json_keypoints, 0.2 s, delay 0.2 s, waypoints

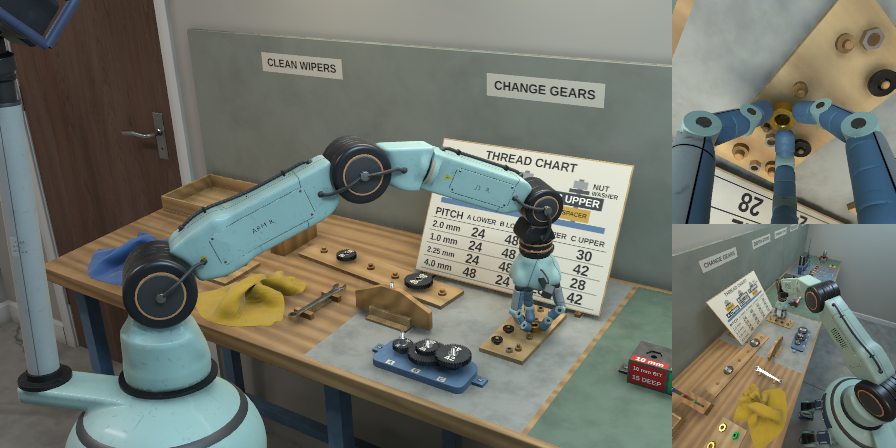R 326 -585 32, 1 -1 -100, 20 98 -1, 20, tips 0 -19 147, 15 8 146, -15 9 147. Base. Camera -1067 -644 863, 87 28 -40, 27 -96 -7
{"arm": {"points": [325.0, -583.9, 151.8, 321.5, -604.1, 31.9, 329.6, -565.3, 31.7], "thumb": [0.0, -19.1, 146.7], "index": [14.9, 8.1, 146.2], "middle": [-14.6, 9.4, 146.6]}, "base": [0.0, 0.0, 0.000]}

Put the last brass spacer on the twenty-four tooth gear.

{"arm": {"points": [321.1, -576.0, 191.5, 319.1, -589.1, 71.6, 324.3, -564.7, 71.4], "thumb": [0.0, -12.8, 144.2], "index": [10.9, 5.5, 144.0], "middle": [-8.6, 4.4, 144.6]}, "base": [-0.7, 0.0, 0.000]}
